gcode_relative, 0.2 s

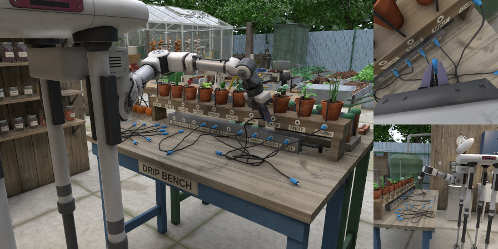R 767 -263 161, 44 -19 -88, -39 -92 0, 11. Base. Camera -272 -782 438, 71 65 -26, 67 -74 -1

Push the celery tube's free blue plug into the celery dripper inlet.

G91 G1 X6.2 Y55.2 Z-0.5 A-0.3 B-0.7 C10.0 S0.2
